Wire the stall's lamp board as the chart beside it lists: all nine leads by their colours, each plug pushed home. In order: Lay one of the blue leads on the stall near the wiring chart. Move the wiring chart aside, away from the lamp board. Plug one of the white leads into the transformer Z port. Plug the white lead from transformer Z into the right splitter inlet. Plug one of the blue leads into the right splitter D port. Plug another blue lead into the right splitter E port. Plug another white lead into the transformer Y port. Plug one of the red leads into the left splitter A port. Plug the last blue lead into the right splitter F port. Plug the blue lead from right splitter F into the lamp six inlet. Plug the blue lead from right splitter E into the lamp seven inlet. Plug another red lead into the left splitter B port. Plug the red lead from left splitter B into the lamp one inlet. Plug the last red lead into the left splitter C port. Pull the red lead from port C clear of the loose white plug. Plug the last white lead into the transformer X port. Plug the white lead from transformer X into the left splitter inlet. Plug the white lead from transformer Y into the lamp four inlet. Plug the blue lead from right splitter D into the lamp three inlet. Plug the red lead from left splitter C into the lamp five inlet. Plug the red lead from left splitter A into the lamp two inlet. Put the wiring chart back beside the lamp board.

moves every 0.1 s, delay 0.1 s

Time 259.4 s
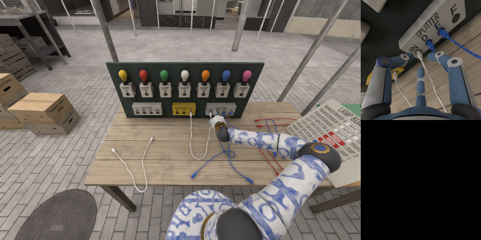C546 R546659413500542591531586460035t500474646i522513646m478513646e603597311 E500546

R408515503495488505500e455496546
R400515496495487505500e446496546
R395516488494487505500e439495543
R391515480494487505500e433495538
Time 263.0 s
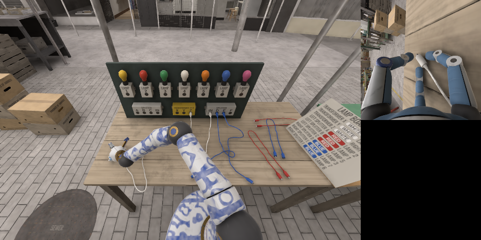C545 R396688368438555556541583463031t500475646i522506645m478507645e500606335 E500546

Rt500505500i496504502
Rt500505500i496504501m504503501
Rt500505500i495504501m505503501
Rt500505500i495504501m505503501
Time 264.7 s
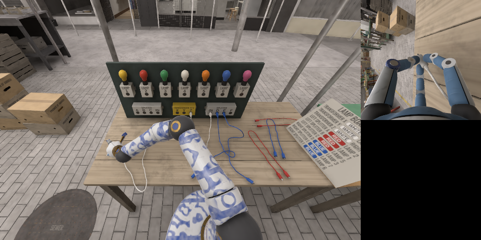C546 R396673368438556556541583463012t500489645i514506646m486506646e502593333 E500546

R500458500
R500468500
R500484500
hold
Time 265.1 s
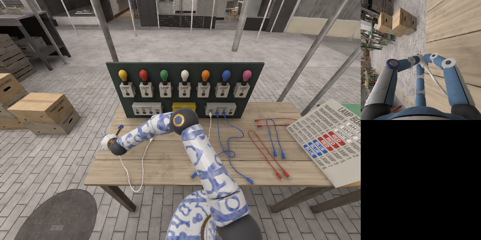C546 R396660368438556556541583462012t500489645i514506646m486506646e504583330 E500546

hold
hold
R500498501
R500492503
R499479508501499501500
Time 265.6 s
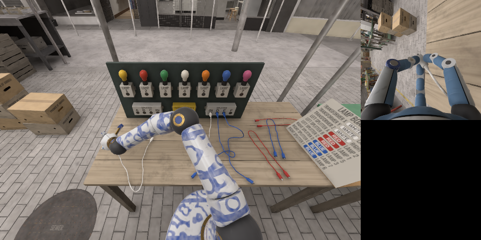C546 R396659369438556556541583462012t500489645i514506646m486506646e504583330 E500546

R499466513502497502500
R501456516503496503500
R504448517503496504500e513469488
R507442518503495504500e514463482
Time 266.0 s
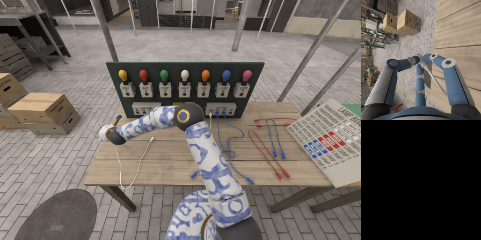C546 R397639376433551554539586468012t500489645i514506646m486506646e509573327 E500546

R510438518503494504500e514461477
R514434517503493504500e514460471
R519426516504492505500e515458466
R526416514504490506500e523462468
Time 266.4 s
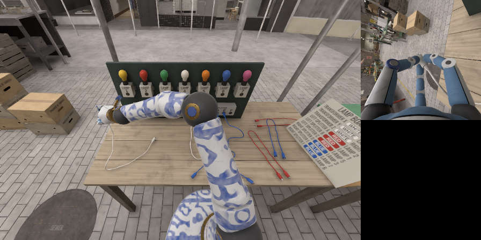C546 R403609382424543549536590477012t500489645i514506646m486506646e515556315 E500546

R533414511504488506500e534471478
R537423507503489505500e542482489
R536430502502489506500e545490497
R537433497502489506500e545495500
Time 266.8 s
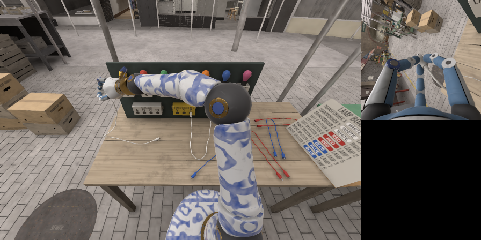C546 R417578384415535538532594486012t500489645i514506646m486506646e530547308 E500546

R540434493502488506500e546499500
R543434489502488506500e546502500
R546435483502487507500e546504499
R548437477502487508500e546506497
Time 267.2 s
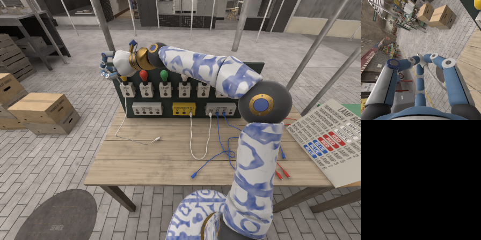C546 R432555378408529527528596492012t500489645i514506646m486506646e549546306 E500546

R549441472502487509500e544508495
R547448468501488508500e542509494
R544455464501489508500e540509493
R541463463501490508500e538510491
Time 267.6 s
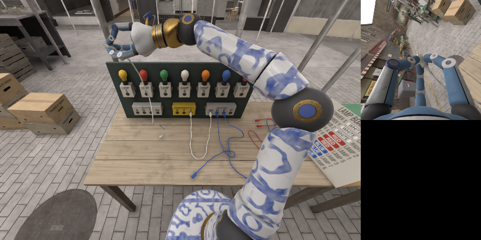C546 R451534365403520513520598498012t500489645i514506646m486506646e566548302 E500546

R537470464500491507500e535511490
R531477467500493506500e530510491
R525483471500494506500
R520488476500495505500
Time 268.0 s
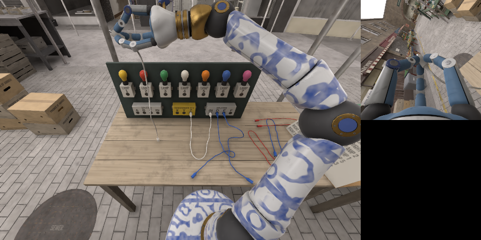C546 R464524350401511503511599500012t500489645i514506646m486506646e578551297 E500546

R514492483
R508495490500498502500
hold
hold
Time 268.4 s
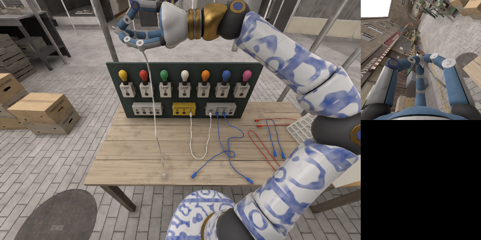C546 R467522346400509501509600500012t500489645i514506646m486506646e583553295 E500546

hold
hold
hold
hold
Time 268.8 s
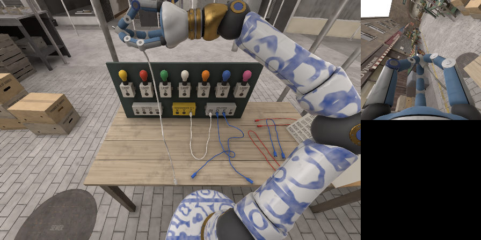C546 R467522346400509501509600500012t500489645i514506646m486506646e583553295 E500546

R501502500t500501500i494499498m505498498
R501504500m506498497
R502506500t500501499i494498497
R502506500
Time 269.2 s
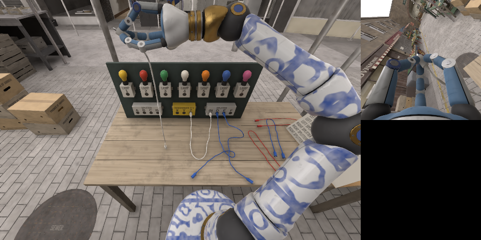C546 R468524346400509501509600500012t500489645i514506646m486506646e584554295 E500546

R502506500m506498498
R502505500
R502505501
R502506501i494499498
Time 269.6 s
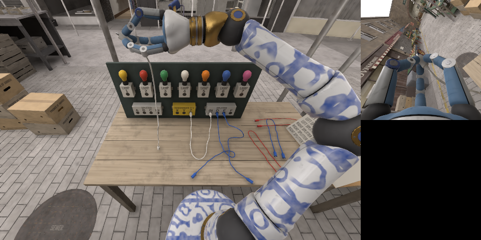C546 R469526346400509501509600500012t500489645i514506646m486506646e585555295 E500546

R502506501
R502506500
R502506500t500501500
R504507500
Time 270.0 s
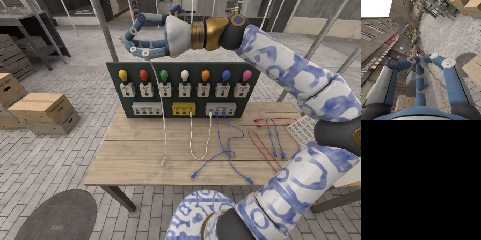C546 R469529347400509501509600500012t500489645i514506646m486506646e587556295 E500546

R512516503
R520526505e520518501
R525531507e523522500
R525531507m506498497e521522499
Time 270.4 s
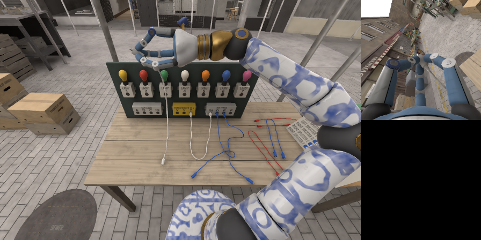C546 R476538348400508501508600500011t500489645i514506646m486506646e594563295 E500546

R525531506
R525532506
R527537507
R528541508
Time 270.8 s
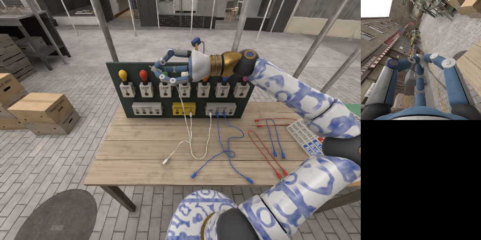C546 R489554351400508501508600500011t500489645i514506646m486506646e602572293 E500546

R528543508
R528543508e518529495
R528544508e517530495
R527541507e515527494
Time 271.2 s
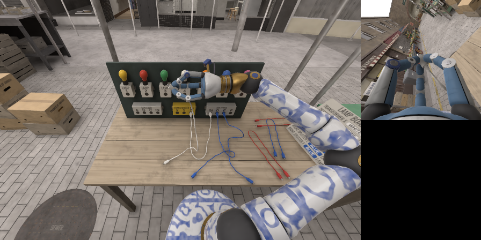C546 R499570354400508501508600500011t500489645i514506646m486506646e610584291 E500546

R517526504
Ri493499497m506499498
hold
hold
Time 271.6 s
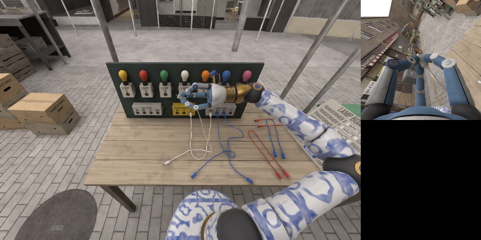C546 R504577355400509500509600500011t500489645i514506646m486506646e613589290 E500546

hold
hold
R499501501500501500500
R495504508499503499500
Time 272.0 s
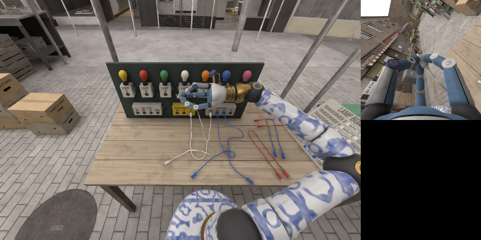C546 R503578356400509501509600499011t500489645i514506646m486506646e612589290 E500546

R488511521498507497500
R480520535497511496500
R475529545495516495500
R474539551493520494500e482486521
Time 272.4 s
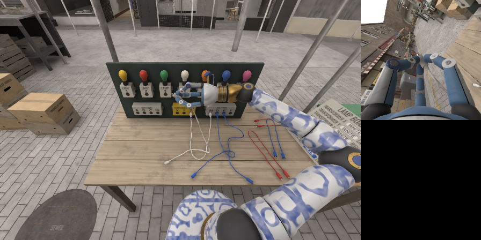C546 R496585369402514514513599494011t500489645i514506646m486506646e608584296 E500546

R475549553492524493500e480486522
R478556553491527493500
R482562550490530494500i494498498
R488567545489531495500m507499497
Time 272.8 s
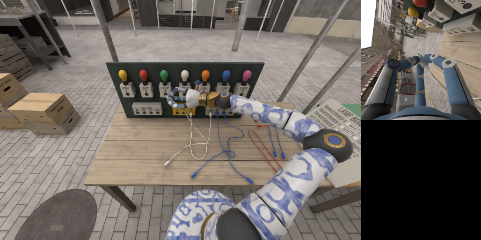C546 R487608392414525544516596476011t500489645i514506646m486506646e599580307 E500546

R496570540489532496500
R504572535488533497500e469499530
R511572530488533498500i493499497m506498497e467501530
R518570525488533499500e467505529
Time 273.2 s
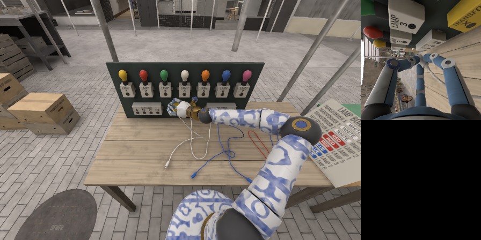C546 R490641409444538574501589455011t500489645i514506646m487506646e587581320 E500546

R527566520487533501500e469508526
R535560514487533502500e473507521
R538549510489530503500e478504516
R532534505492523502500e485501510
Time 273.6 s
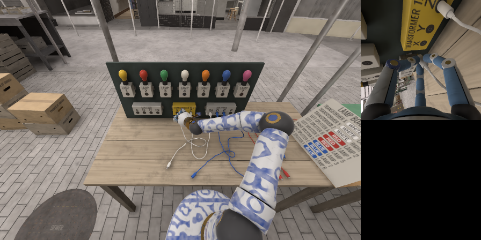C546 R503661415473548584478581446011t500489645i514506646m486506646e578586328 E500546

R520517502495513501500e492499504
Re495498501
hold
Rm506499498
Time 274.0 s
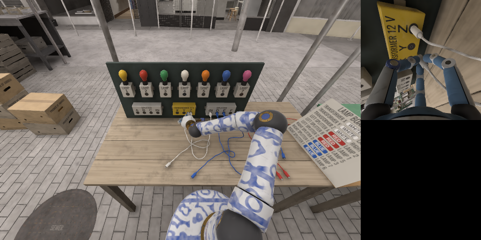C546 R508666415482551584471579446011t500489645i514506646m486506646e576585329 E500546

hold
R501500503500501500500t500503499i490497495m509497496
R500500510499501500500i489497495m511496495
R499499515498501500500
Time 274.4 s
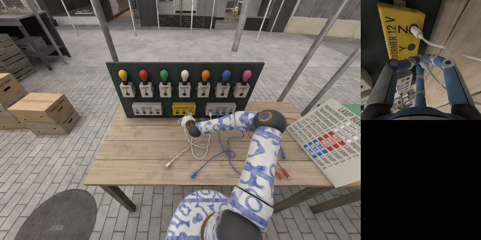C546 R509666417483552584470579446010t500490645i514506646m486506646e575585330 E500546

R499498517498501500500
R499498514
R500499507499500500500
Rm511497495
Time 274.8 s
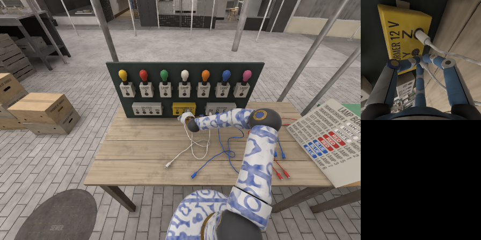C546 R508665423483554583470577444010t500490645i514506646m487505646e572585331 E500546

hold
hold
R500500503501500500500
R500500505502500500500
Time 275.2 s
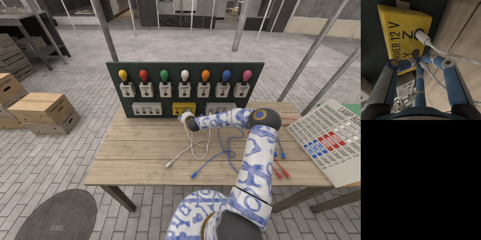C546 R508665423483553583470578445010t500490645i514506646m487505646e572585331 E500546

R500500506502500500500
R500500505
R500500504
R501500504i489497495
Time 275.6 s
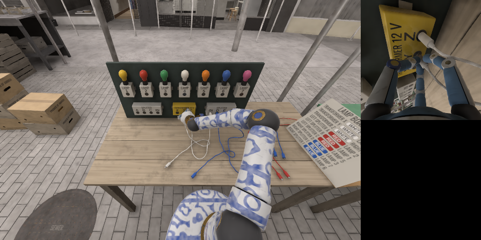C546 R508665425483552584470578446010t500491645i514506646m487506646e572587332 E500546

hold
hold
hold
R501499502t500503498i487496493m513496493
R501499503t500504498i486495493
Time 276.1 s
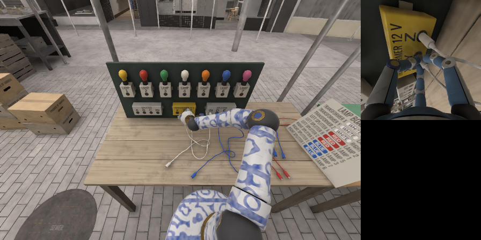C546 R508665425483552584470578446009t500491645i514506646m487506646e572587332 E500546

R501499504
R501499505i487496494
R501499505
R501500505t500502499
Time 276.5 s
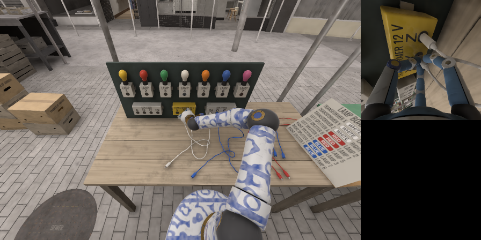C545 R508665426483552584470578445009t500492644i513506646m487506646e571586332 E500546

Rm513495494
Rt500504498i488494494m512494494
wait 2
R501500502t500502499i490496495m511495495
R501500500t500494501i497500498m503500498
Rt500486502i505505500m495505500
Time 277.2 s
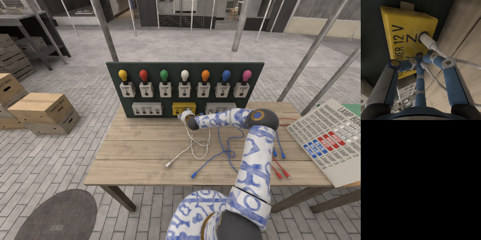C546 R508665426483552584470578445009t500492644i514506646m487506646e571586332 E500546

Rt500484502i508506501m492506501
Ri508507501m491506501
R500501499501500500500i507505501m494504501
R499504498506502500500t500496501i505504501m498501501
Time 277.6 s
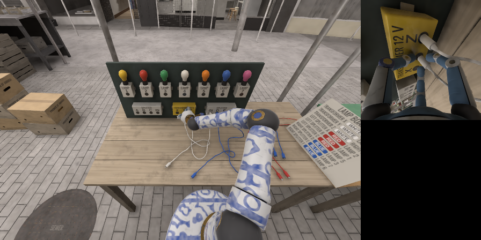C546 R508665426483552584470579446031t500478646i521512646m479512646e572587332 E500546

R499507498512504500500
R498508497515505500500m501500500
R497507496516506500500i501500500
R497505497511504500500t500501500i500499500
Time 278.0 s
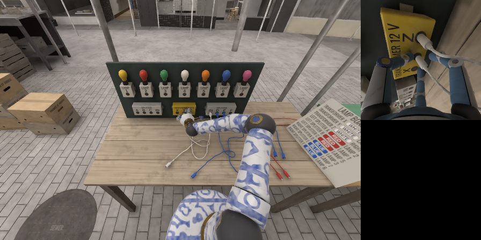C546 R508667425488538592468586461037t500474647i524515647m478513647e573599335 E500546

Ri498498500
hold
hold
R499500499500499500500
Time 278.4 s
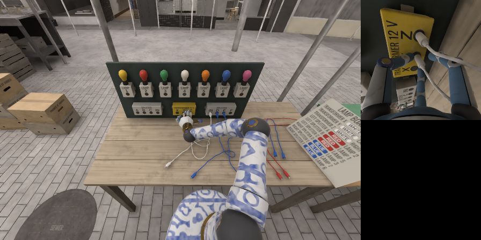C546 R507668425490531595467589467034t500475647i522513647m479513647e573601336 E500546

R499500498501498500500t500503500i497498500m502498500
Rt500505500i495497500m504497500
Rt500505500i495497500m504497500
Rt500505500i495497500m505497500
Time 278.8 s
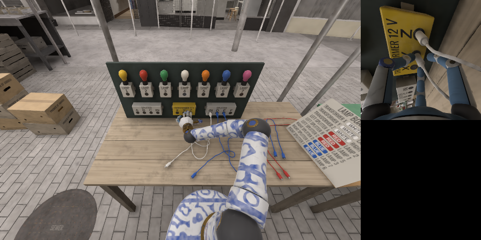C546 R507668424489530595467589468026t500480647i519511647m482511647e573602336 E500546

R500499500t500505500i495497500m505497500
Rt500505500i495497500m505497500
Rt500499500i494497500m505497500
Ri494497500m505497500
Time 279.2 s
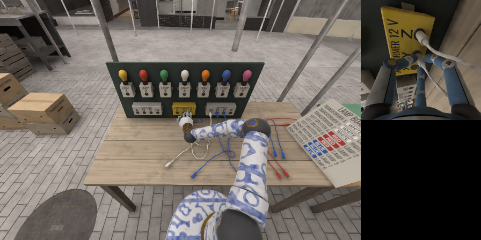C546 R507668424489530595467589468016t500482647i513508648m487507647e573601336 E500546

Ri499499499m505497500
Rt500508497i491495494m508496495
Rt500519492i478488485m520489486
Rt500522489i474486481m524487481
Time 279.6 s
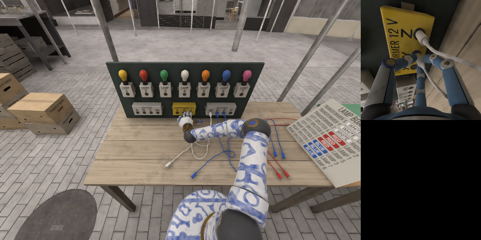C546 R507668424489530595467589468012t500483646i512506646m490506646e573601336 E500546

R500500500499500500500
R500499501495498500500t500522487i473484479m526485479
R500498502492497500500t500525485i470483475m528484476
R500498505493498500500t500527483i467481472m531482473
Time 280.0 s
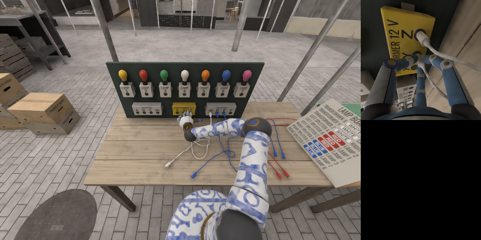C546 R507667425487535593468587462010t500485646i511506646m490506646e573598335 E500546

R499500509
R499501512t500526484
R500501514t500525485
R500501513498500500500
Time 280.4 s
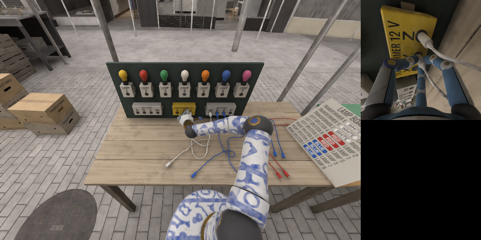C545 R507667427487538591468586459010t500486645i510508646m491507646e573597336 E500546

R500501508
R500501504
R500502499501500500500e500499500
R500502499
